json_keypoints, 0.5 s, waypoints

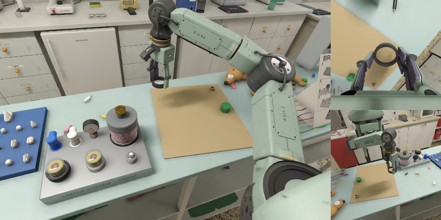R 762 87 149, 1 0 -100, 89 46 1, 59. Base. Camera 192 255 558, 68 -24 -69, -28 -96 5
{"arm": {"points": [761.5, 86.7, 269.1, 727.2, 68.5, 148.8, 797.3, 105.0, 149.3]}, "base": [0.0, 0.0, 0.000]}

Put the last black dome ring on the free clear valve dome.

{"arm": {"points": [648.3, 209.2, 325.4, 631.5, 177.3, 205.5, 664.5, 241.0, 205.3]}}
